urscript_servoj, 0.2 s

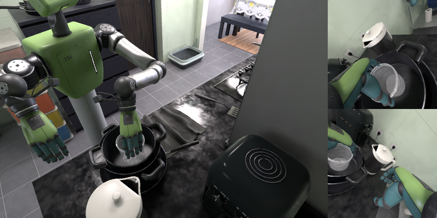R joints 68 79 -42 134 72 -95 60, 418 -327 1154, -1 0 -100, 98 -19 -1, 56, tips 15 11 124, 21 83 126, 4 82 125, -12 83 122, -28 85 110. L joints 70 6 -65 91 50 -80 31, 532 -141 1054, -1 -1 -100, -71 70 0, 96, tips 15 14 122, 21 -104 125, 4 -99 126, -12 -96 121, -27 -95 107. Camera 917 -414 1659, -44 58 -69, 81 59 -3
servoj([1.1886, 1.3801, -0.7402, 2.3435, 1.2620, -1.6501, 1.0443]) # right
rq_move(106) # right
set_thumb([0.015, 0.011, 0.124]) # right
set_index([0.021, 0.083, 0.126]) # right
set_middle([0.004, 0.082, 0.125]) # right
set_ring([-0.012, 0.083, 0.122]) # right
set_little([-0.028, 0.085, 0.110]) # right
servoj([1.2267, 0.0971, -1.1312, 1.5924, 0.8792, -1.3946, 0.5372]) # left
rq_move(0) # left
set_thumb([0.015, 0.014, 0.122]) # left
set_index([0.021, -0.104, 0.125]) # left
set_middle([0.004, -0.099, 0.126]) # left
set_ring([-0.012, -0.096, 0.121]) # left
set_little([-0.027, -0.095, 0.107]) # left

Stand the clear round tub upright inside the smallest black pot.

set_index([0.021, 0.082, 0.126]) # right
set_little([-0.027, 0.085, 0.109]) # right
servoj([1.2105, 0.1001, -1.1402, 1.5921, 0.8663, -1.3808, 0.5361]) # left
rq_move(29) # left
set_thumb([0.014, 0.009, 0.123]) # left
set_index([0.021, -0.094, 0.128]) # left
set_middle([0.004, -0.096, 0.126]) # left
set_ring([-0.013, -0.096, 0.121]) # left
set_little([-0.028, -0.097, 0.106]) # left
